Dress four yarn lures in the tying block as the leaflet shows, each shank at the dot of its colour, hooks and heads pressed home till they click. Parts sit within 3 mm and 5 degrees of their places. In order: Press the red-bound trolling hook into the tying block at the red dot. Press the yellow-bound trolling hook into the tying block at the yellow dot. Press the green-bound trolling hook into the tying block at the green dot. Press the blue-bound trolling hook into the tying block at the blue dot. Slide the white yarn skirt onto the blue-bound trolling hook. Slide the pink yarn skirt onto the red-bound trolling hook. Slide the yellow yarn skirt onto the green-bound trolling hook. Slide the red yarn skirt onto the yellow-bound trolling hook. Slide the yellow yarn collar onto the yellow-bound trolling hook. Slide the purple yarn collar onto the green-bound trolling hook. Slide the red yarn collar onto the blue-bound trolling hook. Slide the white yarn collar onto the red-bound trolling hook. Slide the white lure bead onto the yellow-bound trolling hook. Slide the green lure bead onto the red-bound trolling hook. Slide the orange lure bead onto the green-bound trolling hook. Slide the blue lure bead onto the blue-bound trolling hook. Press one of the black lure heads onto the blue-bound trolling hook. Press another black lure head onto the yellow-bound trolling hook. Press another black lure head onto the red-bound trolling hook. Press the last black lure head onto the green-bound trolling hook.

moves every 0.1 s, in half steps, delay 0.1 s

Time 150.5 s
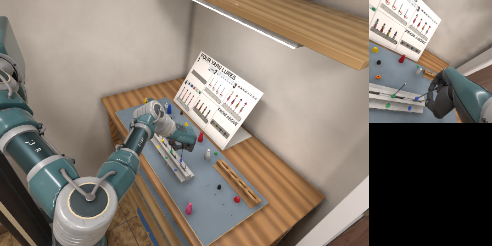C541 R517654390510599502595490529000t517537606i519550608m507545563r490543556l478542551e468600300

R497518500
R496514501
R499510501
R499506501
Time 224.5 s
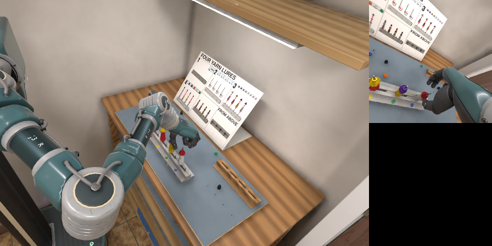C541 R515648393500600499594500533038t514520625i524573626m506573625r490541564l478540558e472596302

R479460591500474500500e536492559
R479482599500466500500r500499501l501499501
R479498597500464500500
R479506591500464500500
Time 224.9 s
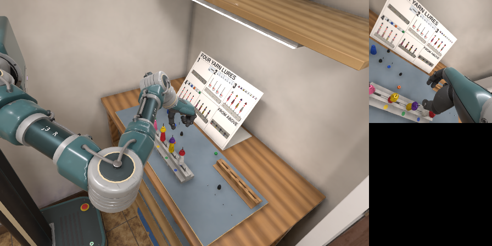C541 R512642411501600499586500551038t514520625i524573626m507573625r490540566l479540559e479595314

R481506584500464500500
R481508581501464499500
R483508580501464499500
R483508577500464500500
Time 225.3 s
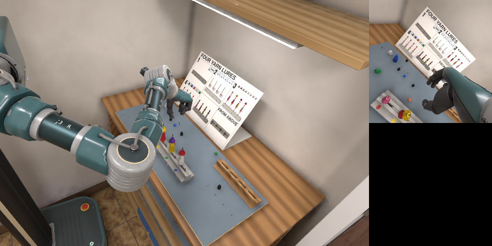C541 R508643429501600499569500572038t514520625i524573626m507573625r490540566l479539559e483598327

R484506576500464500500e512500556
R482506575501464501500e511496557
R482506575503464500500
R484506576501462499500
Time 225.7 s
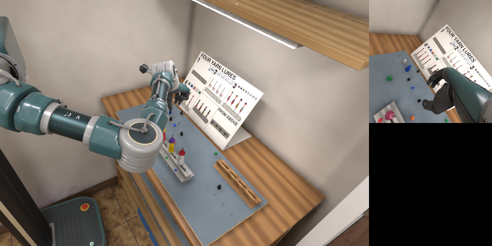C541 R505645445501600499548501588038t514520625i524573626m507573625r490540566l479539559e486598339

R483508577500462500500
R481506578500464500500
R481506581501464501500
R483510583501464499500
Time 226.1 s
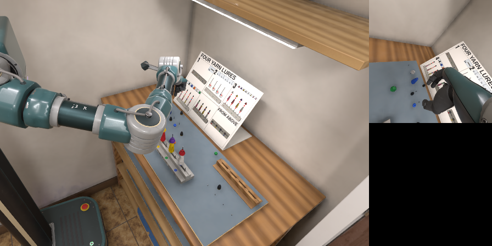C541 R502647462501600499523501597038t514520625i524573626m507573625r490540566l479539559e487599354

R481514587501464499500
R479526588500464500500
R479540588500466500500
R482564575501472499500
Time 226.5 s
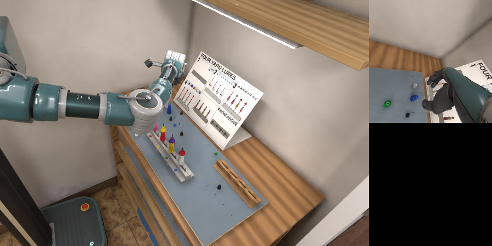C541 R499651480500600499496501600038t514520625i524573626m507573625r490540566l479539559e483601373

R485580559501480499500
R491588535
R495584518e466524543
R497568505501500499500e479512527
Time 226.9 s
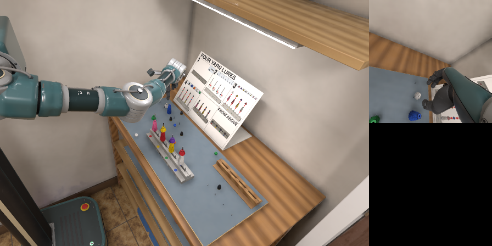C541 R496668491500600499484501599038t514520625i524573626m507573625r490540566l479539559e474607391

R500544500e485508519
R499522499
hold
hold
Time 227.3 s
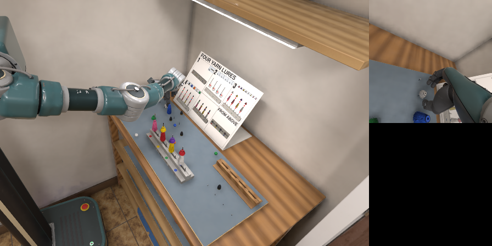C541 R496676492500600500484500599038t514520625i524573626m507573625r490540566l479539559e471610394

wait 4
R496496498
hold
hold
hold
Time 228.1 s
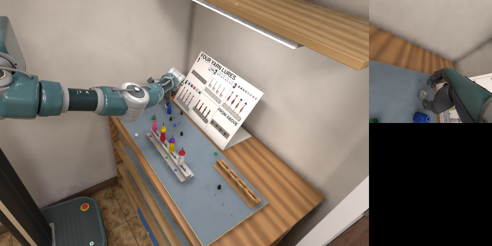C541 R496676492501600500484500599038t514520625i524573626m507573625r490540566l479539559e471610394

R497510497t501507499i500493499m500495500
R496520498
R494524500i500494500m500495500
R494520500t500503500i500496500m500495500
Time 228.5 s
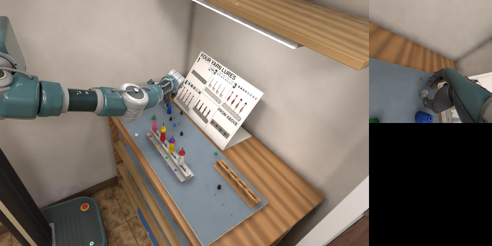C541 R496679491501600500484500599027t515526624i524567625m507569625r490540566l479539559e470611395

R496514498t500502500i500496500m500495500
R496510498t500503500i500495500m500495500
Rt500503500i500495500m500495500
Rt500503500i500495500m500495500
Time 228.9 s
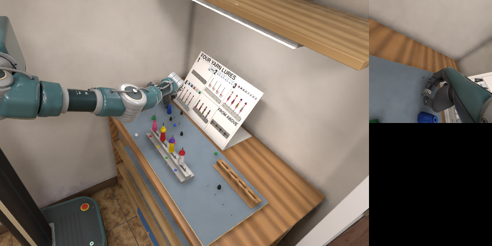C541 R496682491501600500484500599019t515529624i524562625m507563625r490540566l479539559e468612396

Rt500503500i500495500m500495500
Rt500504500i499494500m500495500
Rt500501500i499499500m500499500
Rt500506498i499497498m499498498r500501498l500500499
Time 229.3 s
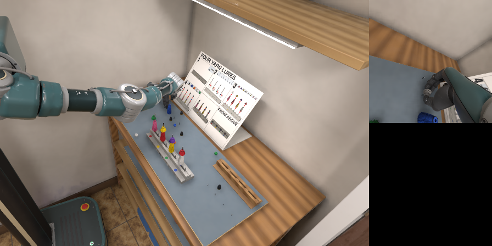C541 R496681492501600500484500599014t515530625i524558626m507558626r490540566l479539559e468612396

Rt500508498m499497498r500500497l500500497
Rt500509498i499495498m500495498r500500497
R499496499t500507499i499495499m500496499r500500497l501501497
R499484499t500504499i499497499m500497499r500500497
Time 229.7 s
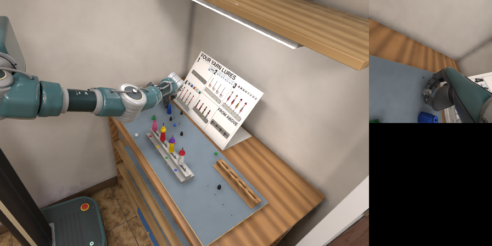C541 R496682491501600500484500599013t515531624i524559625m506559625r490540563l479539557e468612396

R497468500r500501498l500501498
R496444496
R495426491500502500500i500497500r500501499
R495420470500512500500e549462440
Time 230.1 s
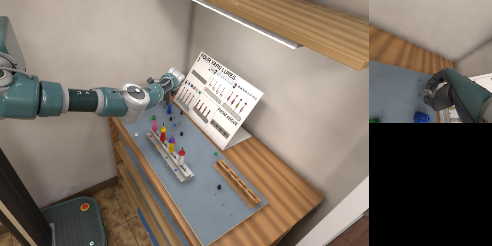C541 R496673491501600500484500599013t515530624i523558625m506558625r490541561l478541554e471610393

R490426447500522500500
R487444428500530500500
R483460424500534500500
R483470424500536503500
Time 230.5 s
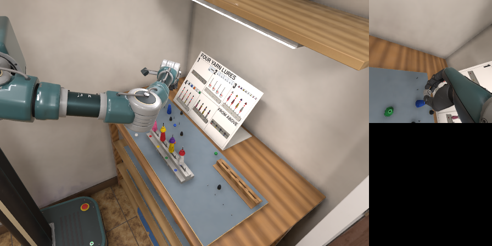C541 R495660479502600500501500600013t515530624i524558626m506558625r490541560l478541554e482602376

R483474430500536503500
R487474434499536501500
R487474434499534501500
R485474433499534501500
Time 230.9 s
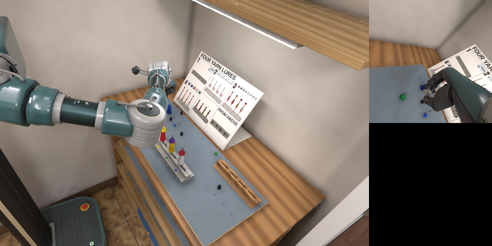C541 R492654464501600500527500596013t515530624i524558626m506558625r490541560l478541554e487598359

R484476431499536501500
R486474430499536501500
R486474424497534500500e499486442
R485474423497532500500e498482440
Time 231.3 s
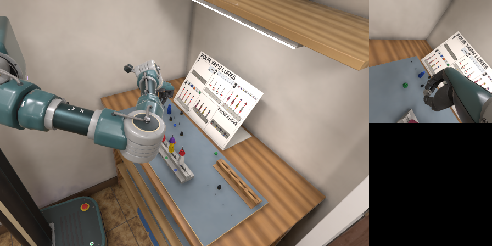C541 R490649449500600500551500586013t515530624i524558626m506558625r490541560l478541554e487597346

R484476425499528501500
R486486443499518501500
R491498463
R495502483497502500500
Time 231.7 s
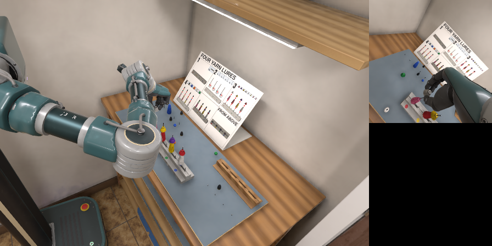C541 R487645435500600500565500576013t515530624i524558626m506558625r490541560l478541554e486595334

R496502496
hold
hold
hold
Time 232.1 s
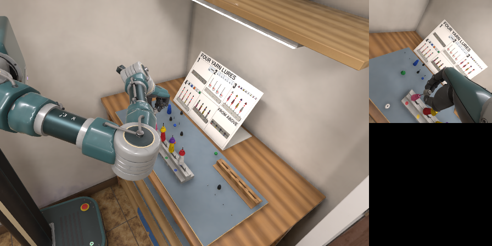C541 R487645433500600499565501576013t515530624i524558626m506558625r490541560l478541554e485595332

hold
hold
R497500503
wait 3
R497502500503500500500
R497504500508500500500
R499506499508500500500
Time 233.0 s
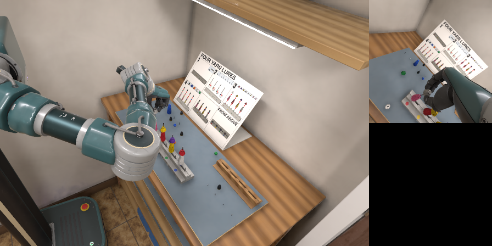C541 R487646434500600500565500576013t515530624i524558626m506558625r490541560l478541554e485595332

R499508499
R496510501
R497512503
R497508503
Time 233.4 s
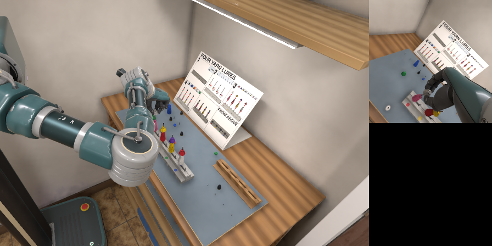C541 R487648434499600503565498576013t515530624i524558626m506558625r490541560l478541554e484597330

hold
hold
R497510500
R497522500
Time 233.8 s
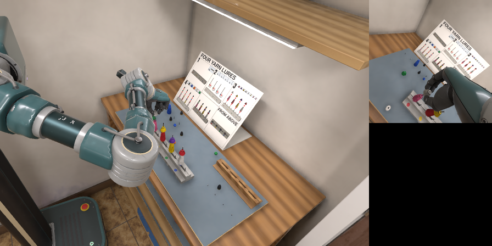C541 R487649434499600503565498576013t515530624i524558626m506558625r490541560l478541554e484597330

R497530500
R499530501
R497524503
R497518503501500499500
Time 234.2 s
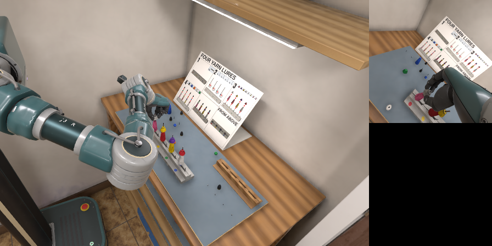C541 R487655434499600503565498576013t515530624i524558626m506558625r490541560l478541554e484600330

R497510500t502506499i499497499m500498500l501500501
hold
hold
hold
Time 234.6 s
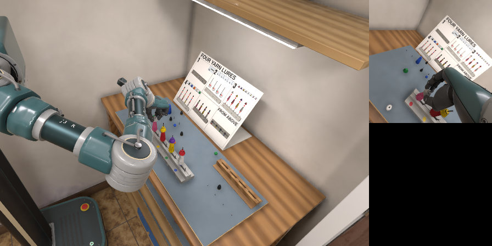C541 R487656434500600504565497576013t516531624i524558626m506559626r490541560l479541555e483602330

Rt500503499i500498499m500499499
R497498503t499500500i500499500m500500499
Rt500499500i500501500m500501500
Rt500498500i500502500m500502500
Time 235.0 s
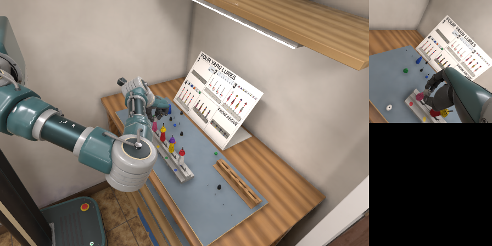C541 R487656434500600504565497576014t515530625i524559626m506559626r490541560l479541555e483602330

Rt501498500i500503500m500503501
Rt500497500i500503500m500503500
R497500500t500493500i500510500m500509500r500500502l500499501
R497496500t500496500i500508500l500499503
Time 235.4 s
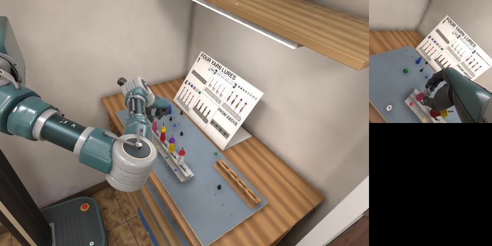C541 R487656434500600504565497576021t515527625i524562626m506562626r490541560l479540555e483602330

R497484500t500499500l500499503
R496466501r500500502e506478500
R493442501r500500502l500500502e508466500
R484424501i500500499m500499499r500500502e508464500
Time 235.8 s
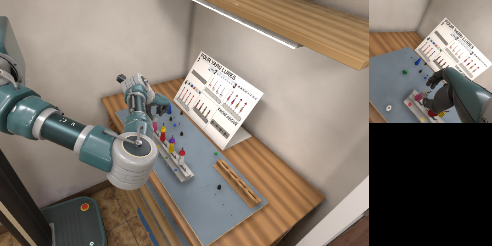C541 R487652434500600504565497576030t515524625i524569626m506570626r490541563l479539558e484600330

R469426501r500500502e508466506
R453448502499500501500
R436490503496500501500r500499501
R428532503
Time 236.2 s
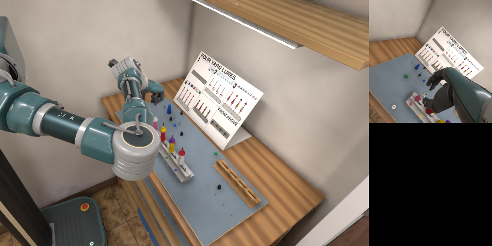C541 R480639434500600504565497576030t515524625i524569625m506568625r490541565l478539559e486593331

R435568502494500500500
R449590500
R465602499497500500500e487554509
R479606497e483552502
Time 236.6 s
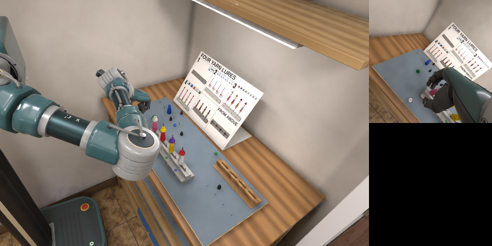C541 R468654434499600501565500576030t515524625i524569625m506568625r490540566l478539559e485601336

R489598499e482548498
R494586500e482542498
R497564500
R500544500
